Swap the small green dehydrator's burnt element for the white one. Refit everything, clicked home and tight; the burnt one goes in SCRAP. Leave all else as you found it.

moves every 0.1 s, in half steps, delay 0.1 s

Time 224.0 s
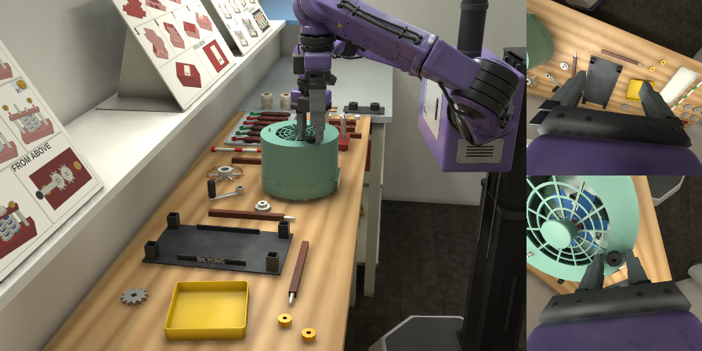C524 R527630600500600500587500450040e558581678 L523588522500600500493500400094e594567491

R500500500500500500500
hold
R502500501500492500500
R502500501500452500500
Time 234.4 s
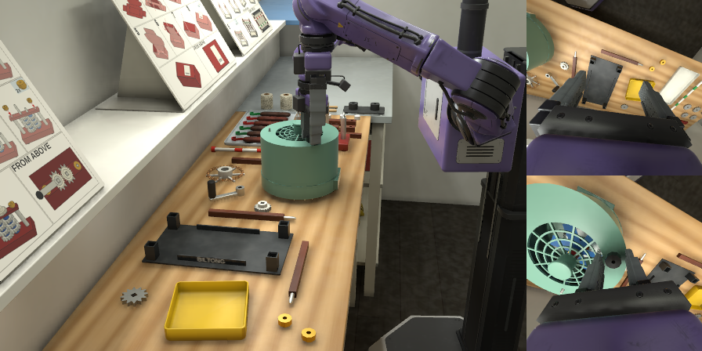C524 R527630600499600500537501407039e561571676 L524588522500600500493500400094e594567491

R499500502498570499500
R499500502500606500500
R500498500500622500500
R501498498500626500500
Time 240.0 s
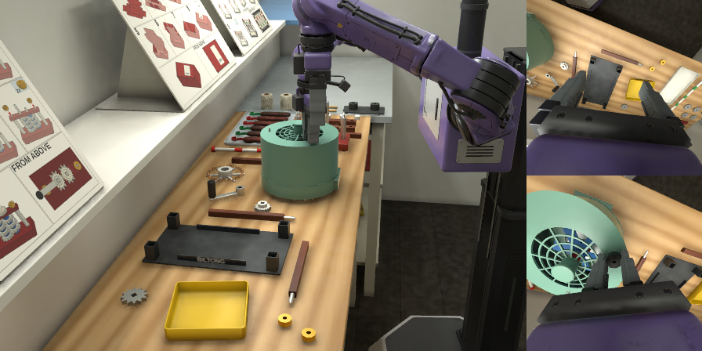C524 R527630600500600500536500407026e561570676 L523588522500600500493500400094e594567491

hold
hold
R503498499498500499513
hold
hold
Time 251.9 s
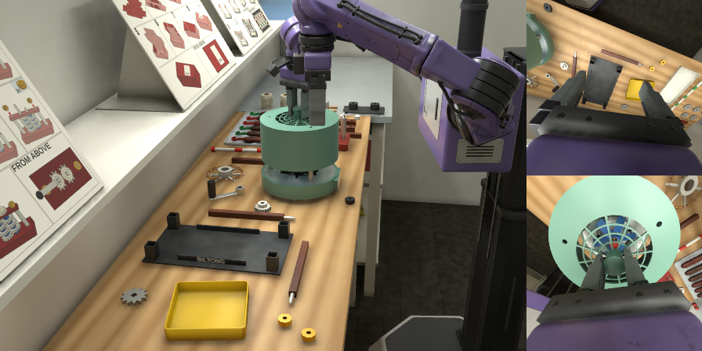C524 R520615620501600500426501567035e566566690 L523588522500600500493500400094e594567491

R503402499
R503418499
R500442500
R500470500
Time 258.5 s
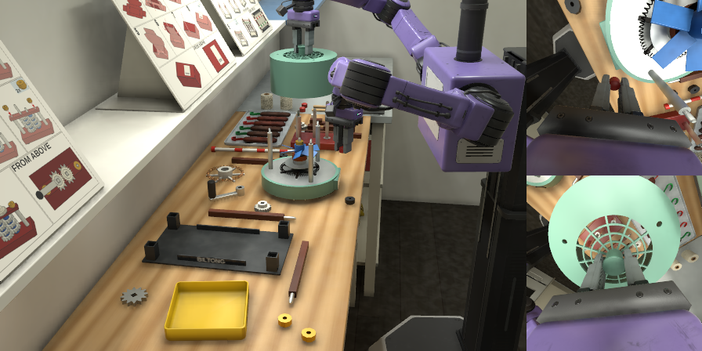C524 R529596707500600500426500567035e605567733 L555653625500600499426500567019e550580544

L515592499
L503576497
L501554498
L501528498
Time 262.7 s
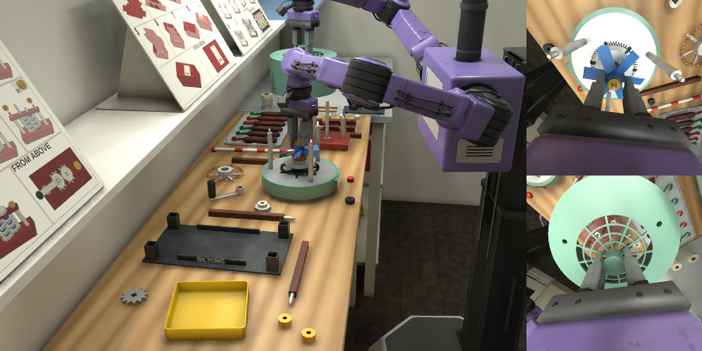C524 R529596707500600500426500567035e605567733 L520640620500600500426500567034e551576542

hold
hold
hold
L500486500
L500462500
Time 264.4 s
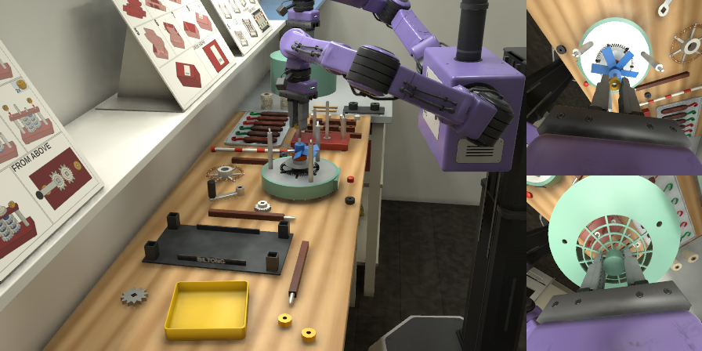C524 R529596707500600500426500567035e605567733 L519629615500600500428500569021e554571537

L470562411500514500500
L473568414498516499500
L475576421498516499500
L476584428499514502500
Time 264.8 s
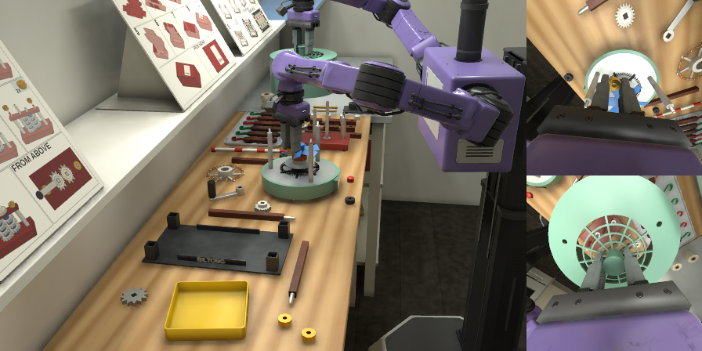C524 R529596707500600500426500567035e605567733 L513641598500600500435500576021e555578525

L479592438499514502500
L483596445500514500500
L488596462500512500500
L493590476500510500500
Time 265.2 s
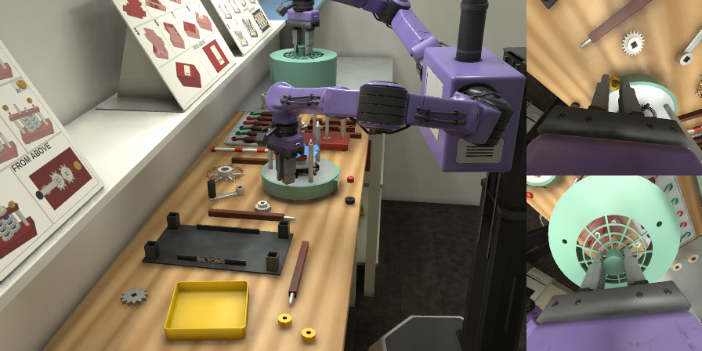C524 R529596707500600500426500567035e605567733 L509659586500600500442500582021e555586519

L497572490
L499550496
L503526499
L502510501
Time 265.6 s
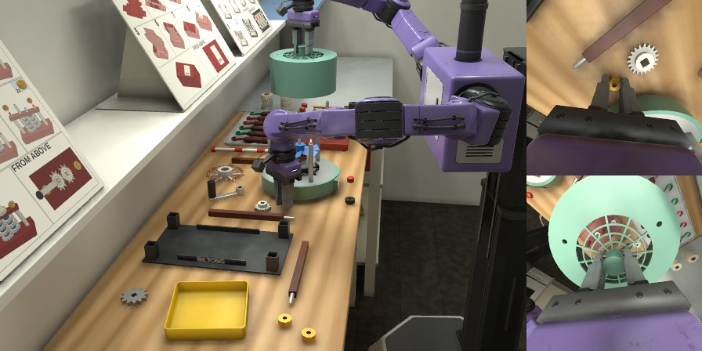C524 R529596707500600500426500567035e605567733 L508672584500600500445500584021e554591519

hold
hold
hold
L500498500500500500515
hold
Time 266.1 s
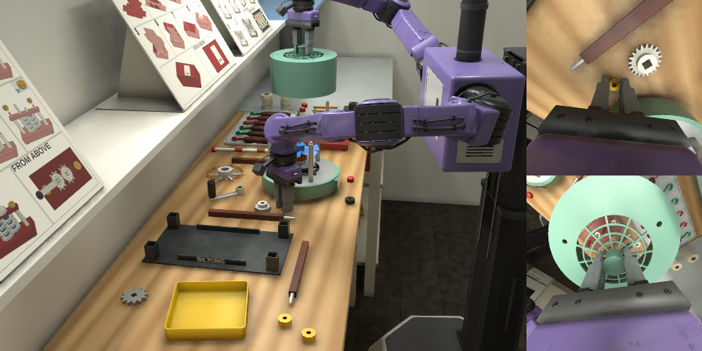C524 R529596707500600500426500567035e605567733 L508672585500600500445500584021e554591519

hold
hold
L501486498
L498462495500498500500
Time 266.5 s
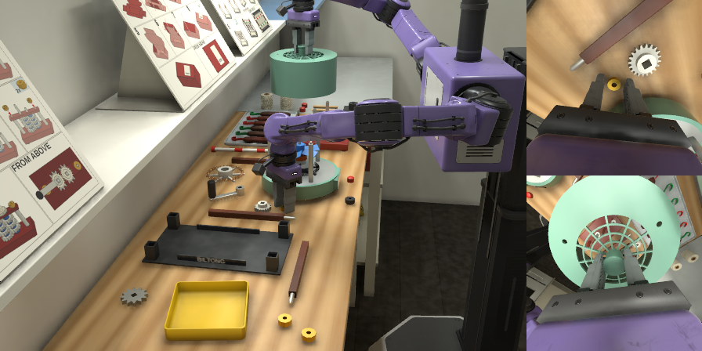C524 R529596707500600500426500567035e605567733 L508672585500600500445500584036e554591519

L498434499500494500500
L497414509500490500500
L501404526500488500503
L506402542500486500500
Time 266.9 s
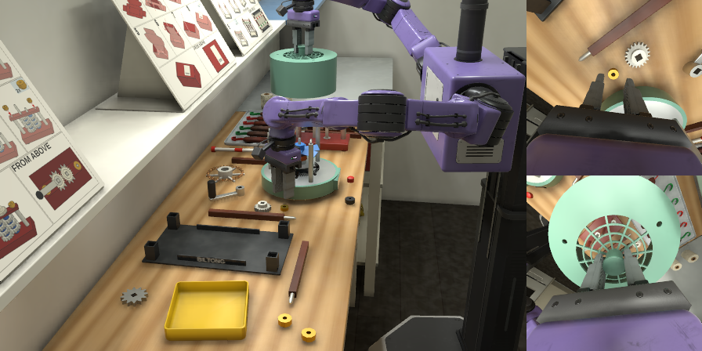C524 R529596707500600500426500567035e605567733 L507657586500600500441500581039e555584520

L514408556500486500500
L520414564500488500500
L525422572500488500500
L528428578500488500500
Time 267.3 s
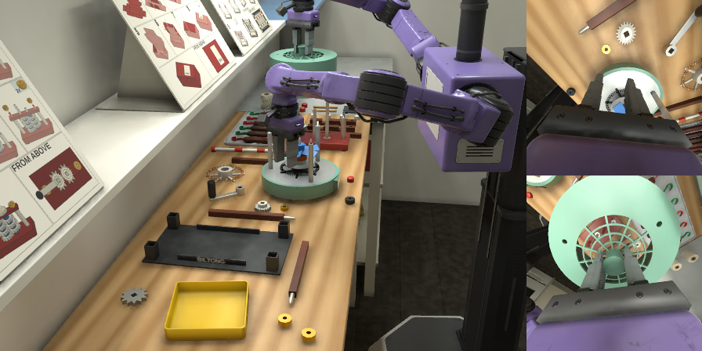C524 R529596707500600500426500567035e605567733 L511640598500600500434500575039e555576527

L533436581500488500503
L537442583500488500500
L536452578500488500500
L533462569500490500500
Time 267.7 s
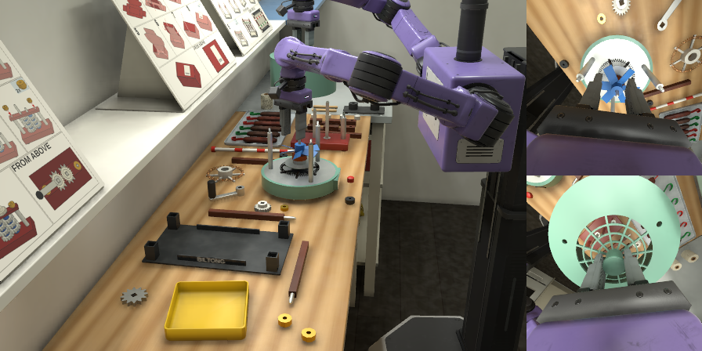C524 R529596707500600500426500567035e605567733 L517629614500600499428500569042e554571538

L523474548
L513486524
L502494505503498499500
hold
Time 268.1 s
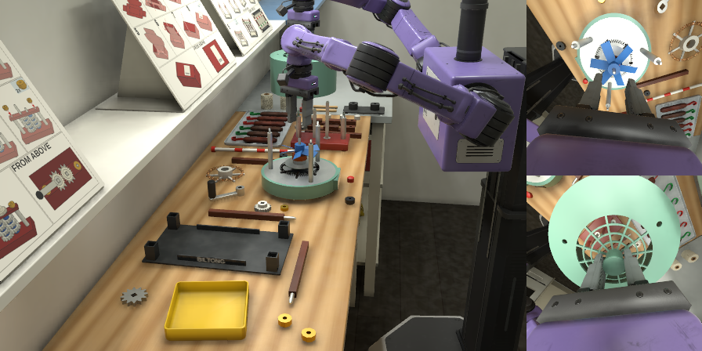C524 R529596707500600500426500567035e605567733 L520625620500600500426500567042e554569543

hold
L503518499
L502538501
L501558498
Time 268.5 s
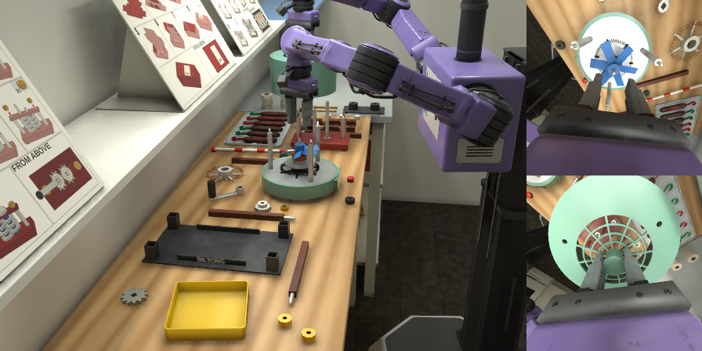C524 R529596707500600500426500567035e605567733 L521628620500600500426500567042e554571543

L499566497
L501564498
L501556498
L503536499
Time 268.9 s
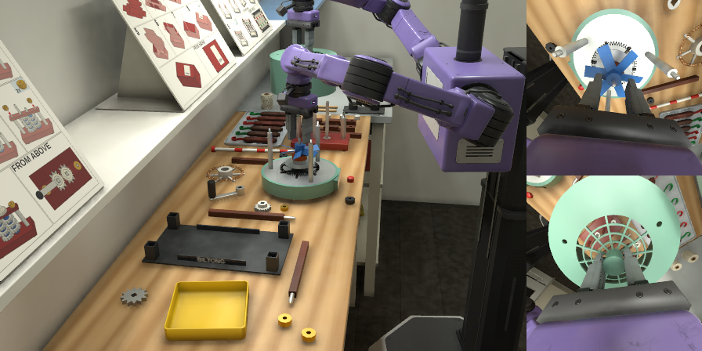C524 R529596707500600500426500567035e605567733 L520640620500600500426500567042e551576542

L501516498
L500502500499500502500
hold
hold
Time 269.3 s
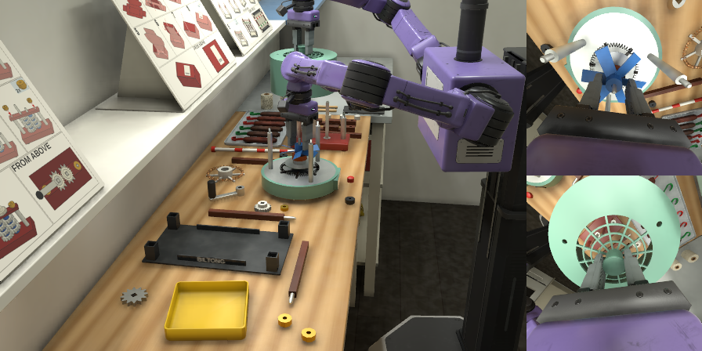C524 R529596707500600500426500567035e605567733 L520642620500600500426500567042e551577542

L501500498500500500460
L501500498500500500460
L501500498500500500467
hold
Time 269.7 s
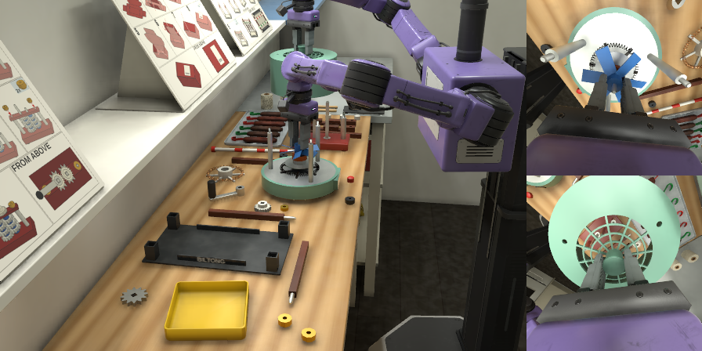C524 R529596707500600500426500567035e605567733 L520642620500600500426500567027e551577542

L500496500
L502480501
L502458501
L503434499
L501418498
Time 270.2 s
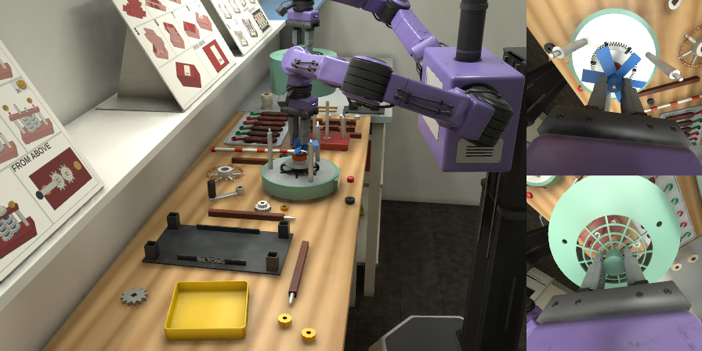C524 R529596707500600500426500567035e605567733 L520636620500600500426500567027e552574542

L501418498
L500428500
L502456501
hold
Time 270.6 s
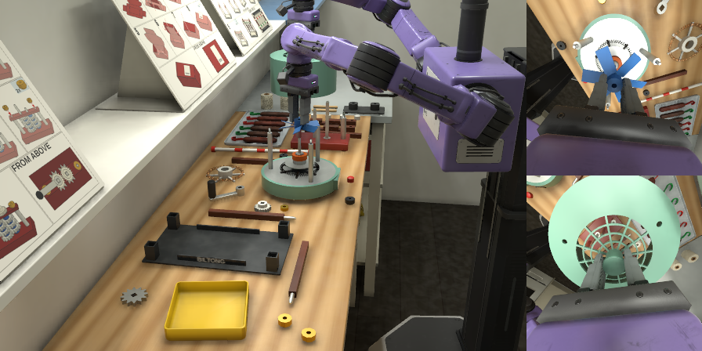C524 R529596707500600500426500567035e605567733 L520622620500600500426500567027e555568543

hold
hold
L504496472
L509492444
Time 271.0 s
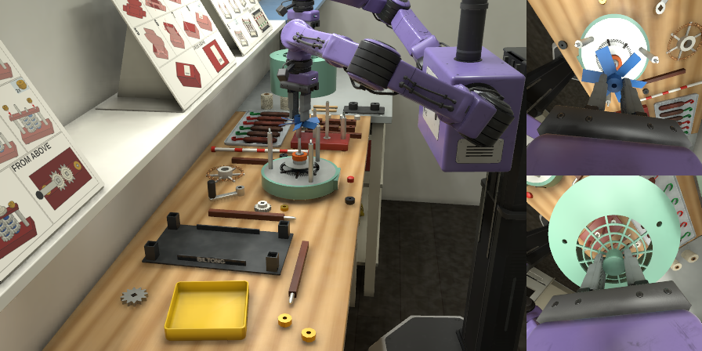C524 R529596707500600500426500567035e605567733 L521622619500600500426500567027e555567542

L515488414
L519490398501500498500
L520494388
L520500388
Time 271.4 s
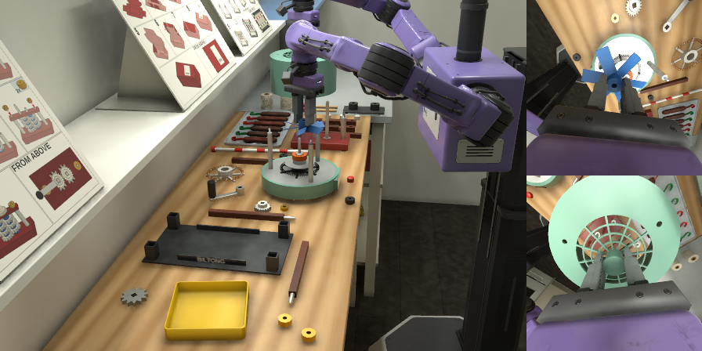C524 R529596707500600500426500567035e605567733 L523620601499600501426499567027e560567525

L521516391
L521534399
L520562418
L519586439
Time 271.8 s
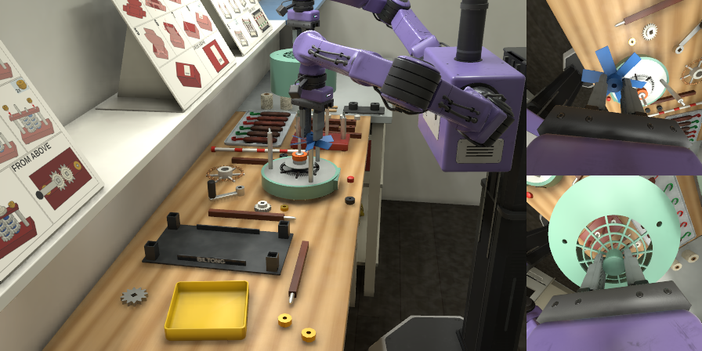C524 R529596707500600500426500567035e605567733 L527626582500600501426499567027e568571508

L516604459
L516608472
L515610480
L514610484
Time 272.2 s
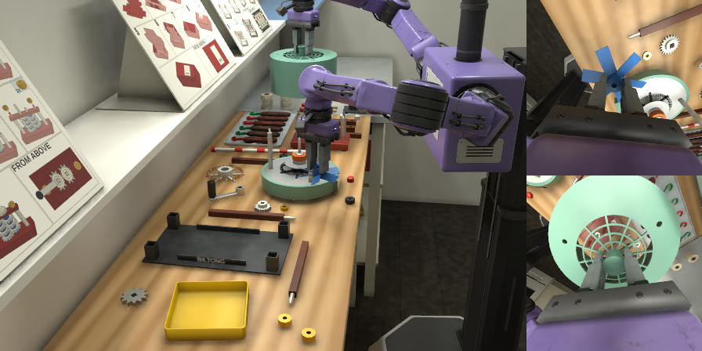C524 R529596707500600500426500567035e605567733 L530647576500600500426500567027e569580502

L511604487
L507592492
L501572496
L501550498
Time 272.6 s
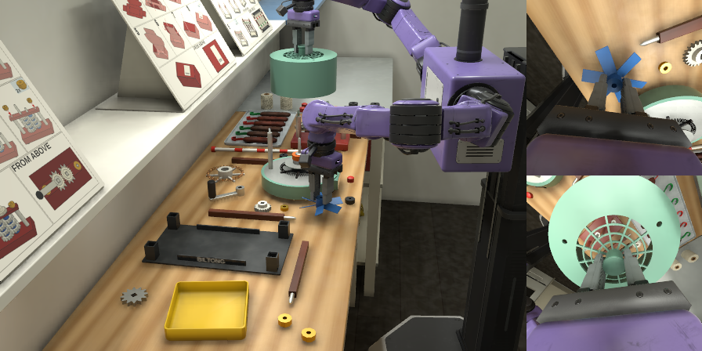C524 R529596707500600500426500567035e605567733 L531665574500600500426500567027e567587501

L500526500
hold
hold
hold
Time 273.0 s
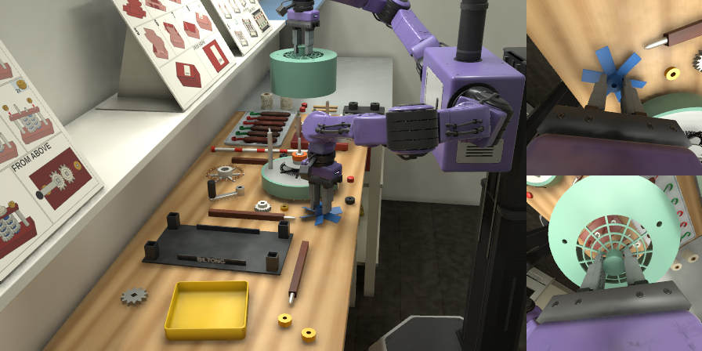C524 R529596707500600500426500567035e605567733 L531668574500600500426500567027e566589502

hold
L500500500500500500515
hold
L503500499
hold
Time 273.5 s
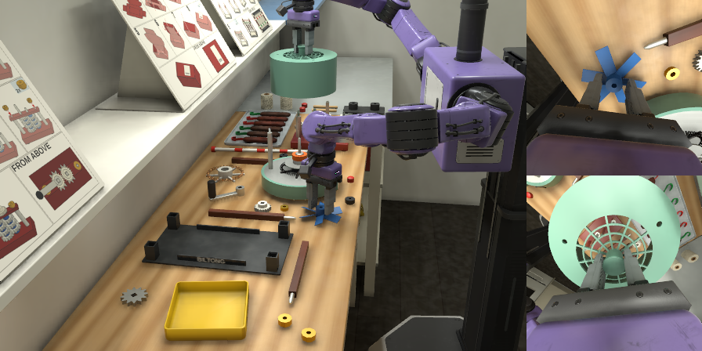C524 R529596707500600500426500567035e605567733 L531668574500600500426500567042e566589502

L500494500
L499472504
L495444509500500500503
L490420524
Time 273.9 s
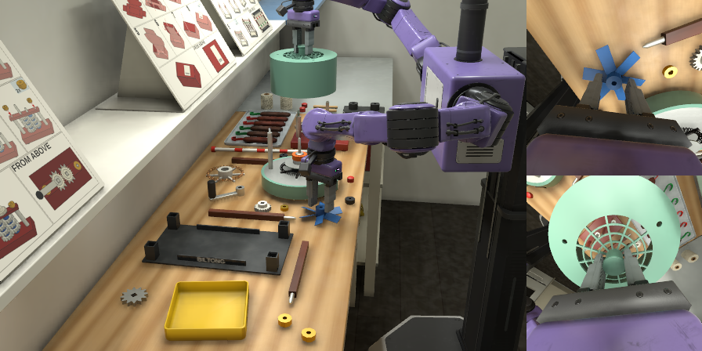C524 R529596707500600500426500567035e605567733 L531663575500600500426500567045e567587502

L482406540
L478404556500500500500
L476406564500500500504
L477408570
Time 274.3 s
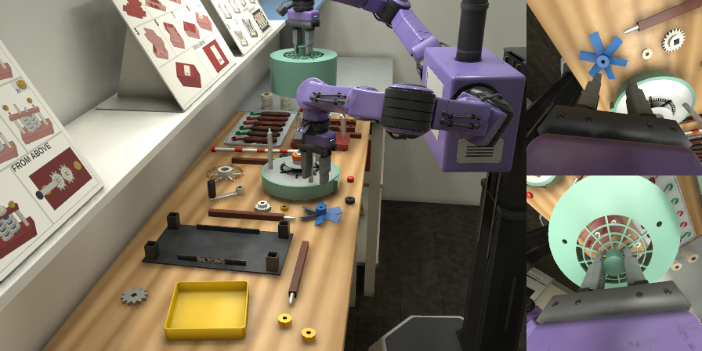C524 R529596707500600500426500567035e605567733 L527646584500600500426500567049e563578509

L481410574500500500503
L487416580
L490426588
L487446597
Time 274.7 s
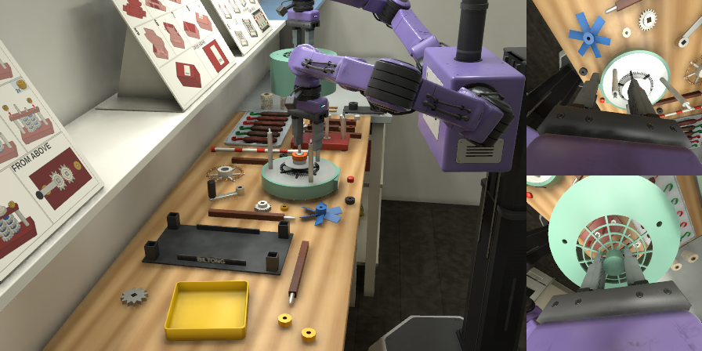C524 R529596707500600500426500567035e605567733 L524629599500600500426500567052e559570523

L485466603502500501504
L483486596
L485498579
L490502545
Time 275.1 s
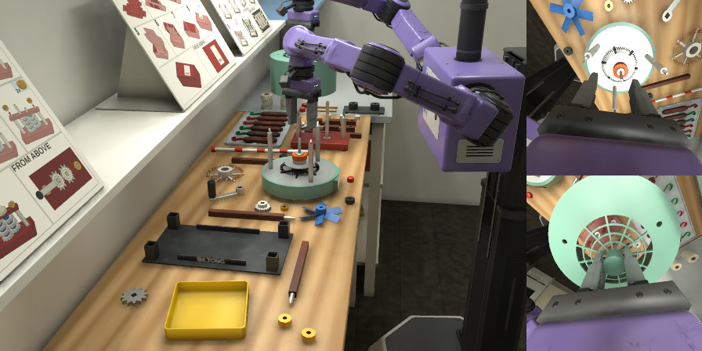C524 R529596707500600500426500567035e605567733 L521625618500600500426500567056e555568541

L496502518
hold
hold
hold
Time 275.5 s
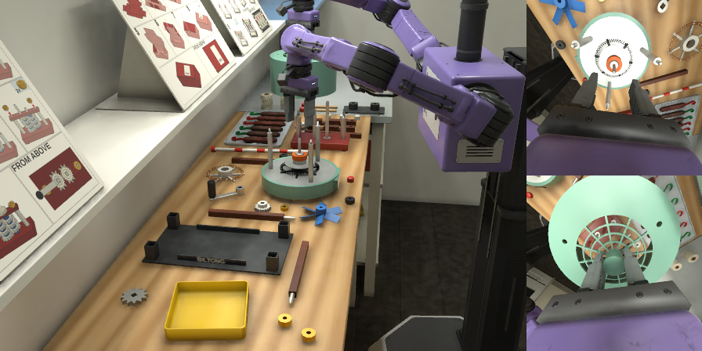C524 R529596707500600500426500567035e605567733 L520625620500600500426500567056e555569543

hold
L500528500
L501556498
L501586496
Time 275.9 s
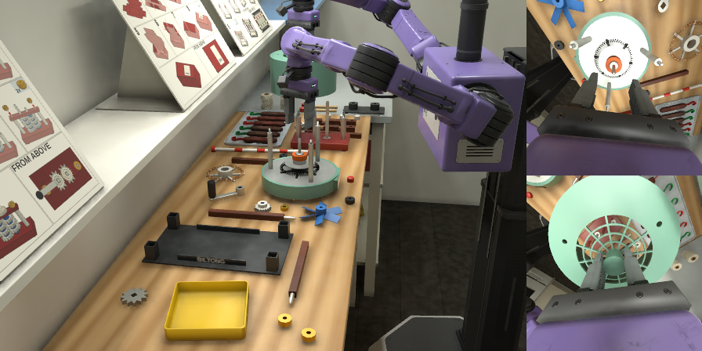C524 R529596707500600500426500567035e605567733 L520630620500600500426500567056e553571543

L501598498
L501596498
L500582500
L501550498
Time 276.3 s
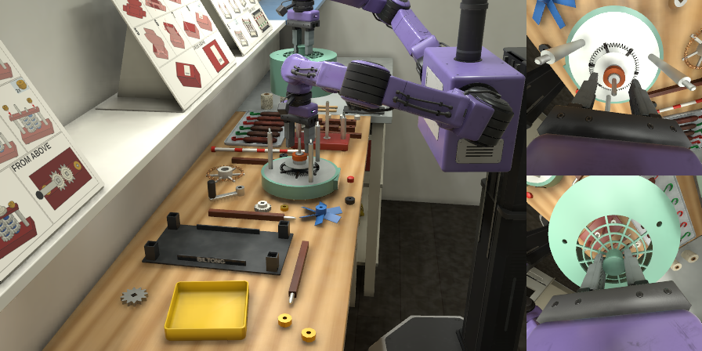C524 R529596707500600500426500567035e605567733 L520648620500600500426500567056e550579542

L503522499500500500500
hold
hold
L500500500500500500460
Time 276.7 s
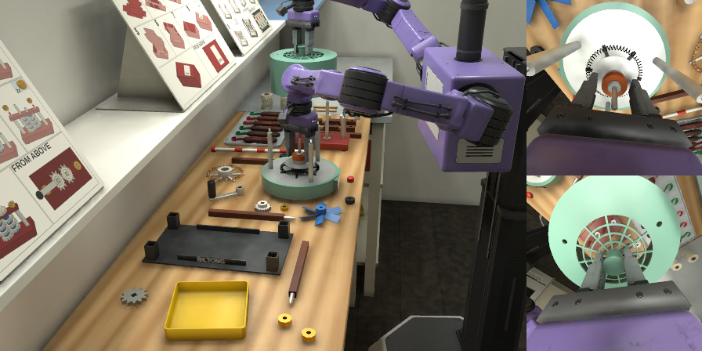C524 R529596707500600500426500567035e605567733 L520651620500600500426500567056e550581542

L500500500500500500460
L500500500500500500460
hold
L500494500
L500488500
L500478500
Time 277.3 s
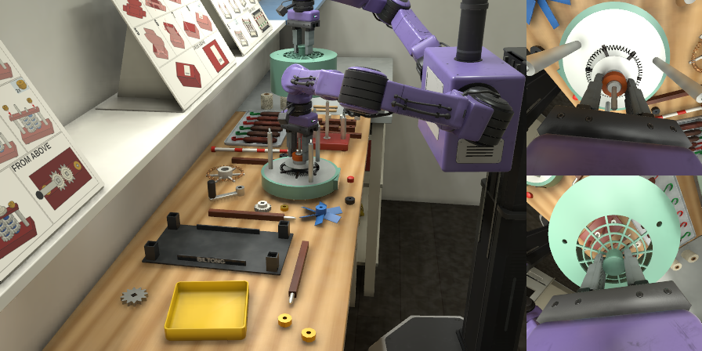C524 R529596707500600500426500567035e605567733 L520651620500600500426500567041e550581542

L501472498
L501480498
hold
hold
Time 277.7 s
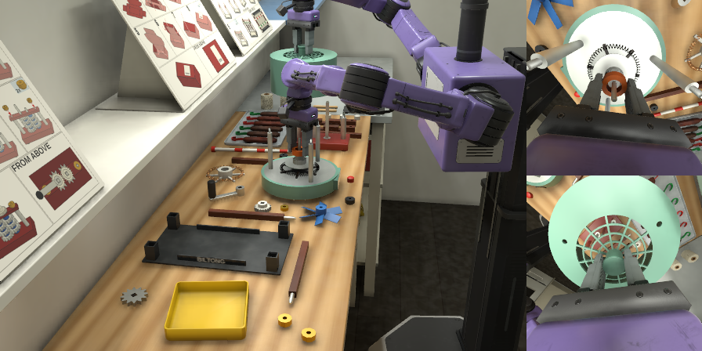C524 R529596707500600500426500567035e605567733 L520646620500600500426500567041e550579542

hold
L502468501
L501438498
L497412484
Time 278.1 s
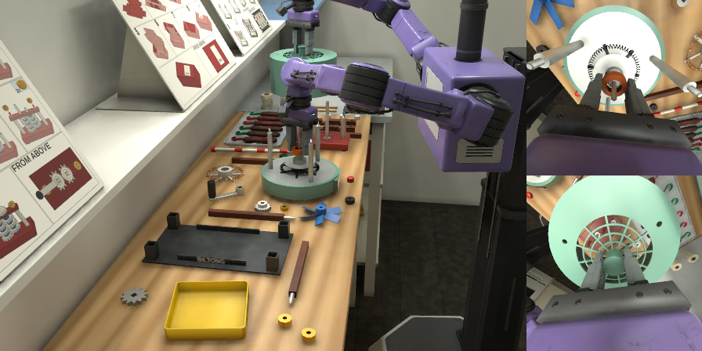C524 R529596707500600500426500567035e605567733 L520643620500600500426500567041e551576542

L494414464
L487448430
L482492400
L483526384
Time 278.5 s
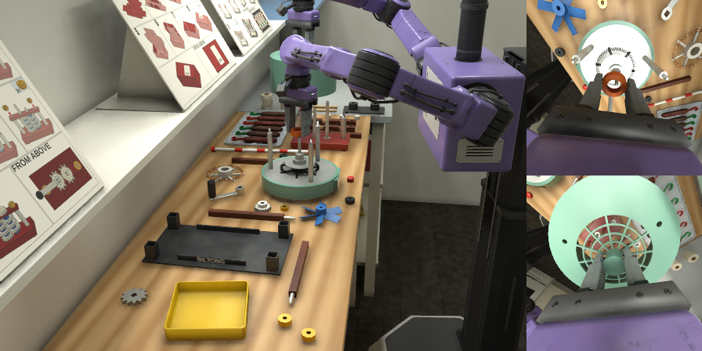C524 R529596707500600500426500567035e605567733 L518630611500600500426499567041e555571533

L493540381
L503546382
L511550385
L516552389
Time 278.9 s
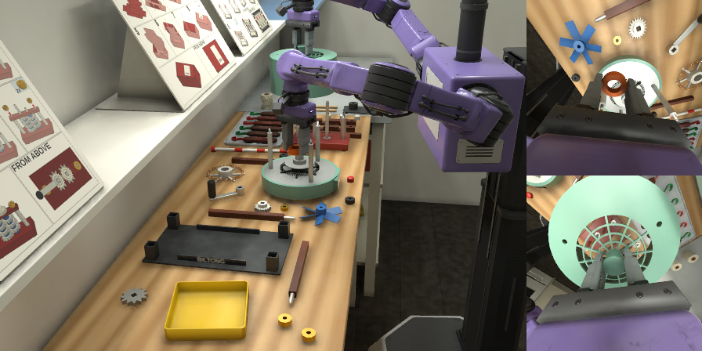C524 R529596707500600500426500567035e605567733 L517638589500600501426499567041e561576514

L518554388
L518556388
L518558390
L518564394
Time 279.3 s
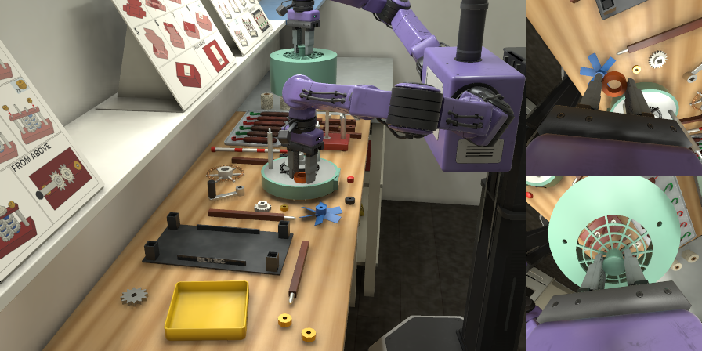C524 R529596707500600500426500567035e605567733 L520648567500600501426499567041e571582499

L517570402
L514578422
L510584446
L505574472
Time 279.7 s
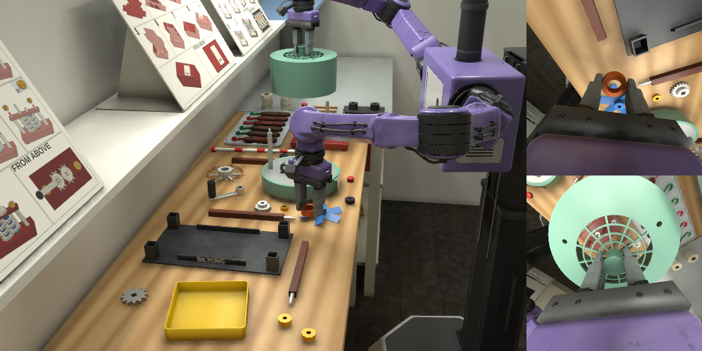C524 R529596707500600500426500567035e605567733 L523662550500600501426500567041e579589490

L501556490
L501530498
L502512501
hold
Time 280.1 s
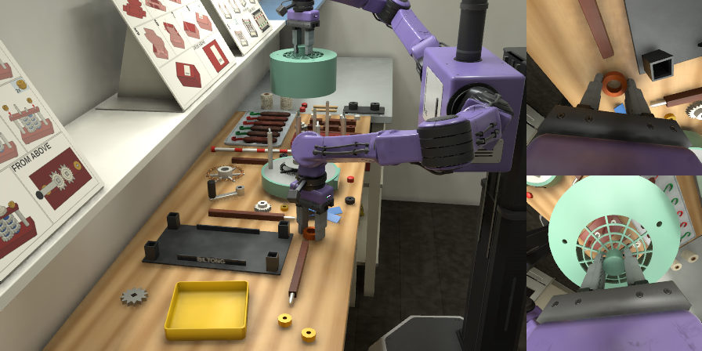C524 R529596707500600500426500567035e605567733 L523672548500600500426500567041e579592490

hold
hold
L500500500500500500515
hold
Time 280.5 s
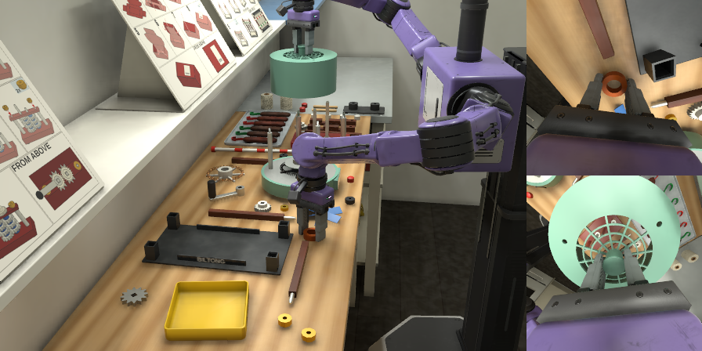C524 R529596707500600500426500567035e605567733 L523672548500600500426500567047e579592490

hold
hold
L499484502
L500460506
L501434522
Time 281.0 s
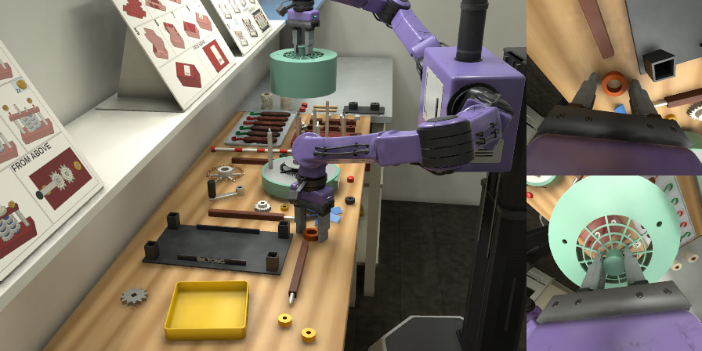C524 R529596707500600500426500567035e605567733 L523670548500600500426500567056e579591490

L503422546
L501418568
L501422583
L499428589500500500497e456468548
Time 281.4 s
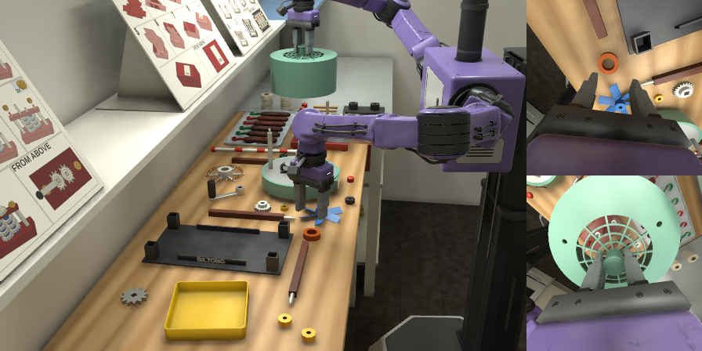C524 R529596707500600500426500567035e605567733 L523656558500600500426500567056e575584495

L502432592500500500497
L501434594
L501434594
L500434596
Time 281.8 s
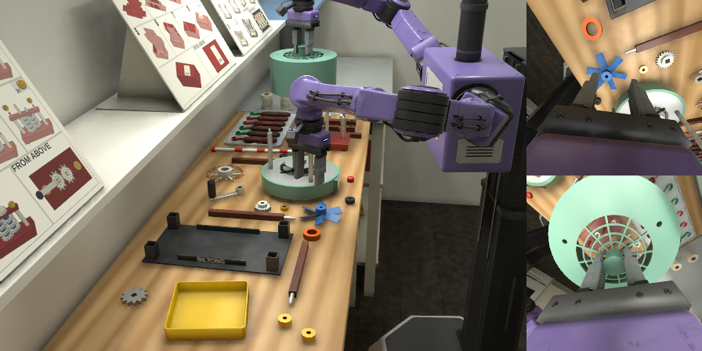C524 R529596707500600500426500567035e605567733 L523642575500600500426500567053e566577506

L500436597
L499440599
L497446601
L494456602
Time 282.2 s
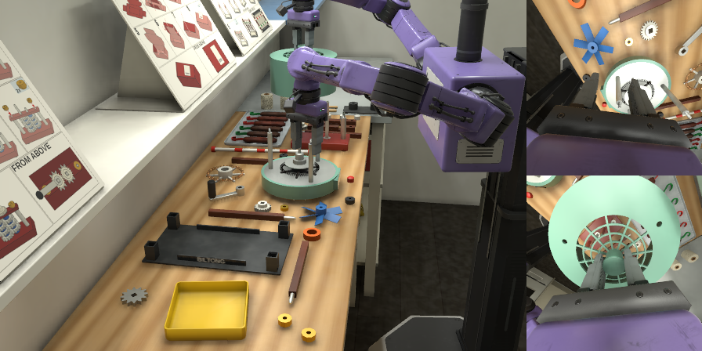C524 R529596707500600500426500567035e605567733 L523630594500600499426500567053e560571522

L490468607
L488484600
L488494589
L491500562
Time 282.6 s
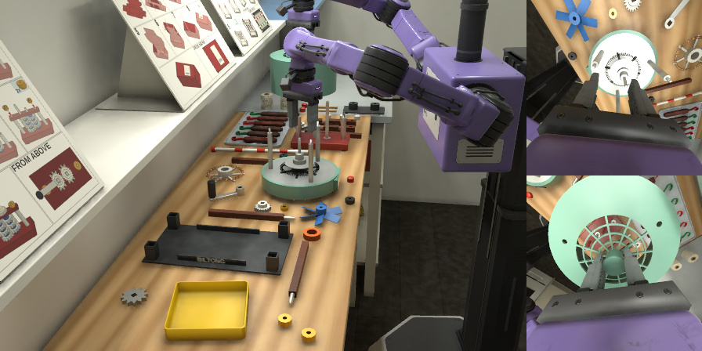C524 R529596707500600500426500567035e605567733 L521625614500600499426501567053e555568540

L494502530
L498502506
hold
hold
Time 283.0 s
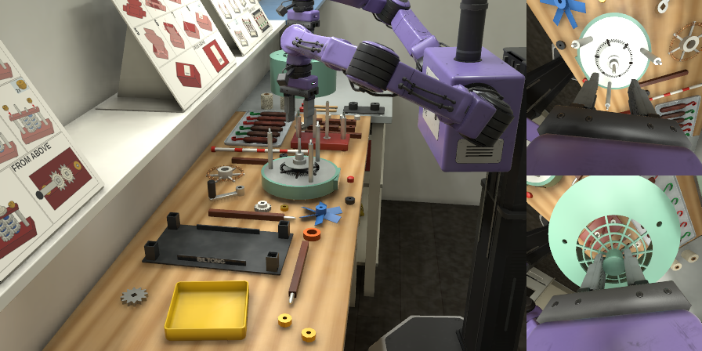C524 R529596707500600500426500567035e605567733 L520625620500600500426500567053e555569543

hold
hold
L500530500
L500562500
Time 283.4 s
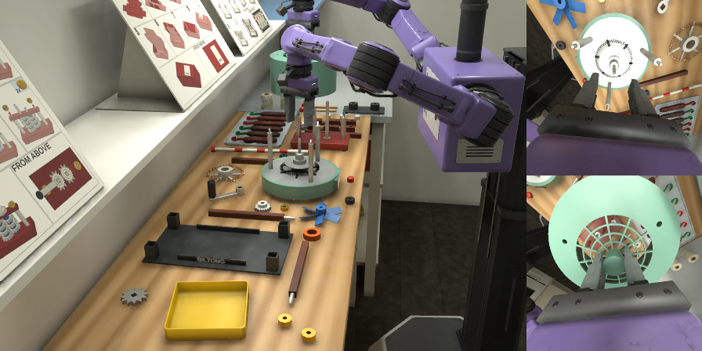C524 R529596707500600500426500567035e605567733 L520625620500600500426500567053e554570543

L501596498
L499610497
L501608498
L502590501
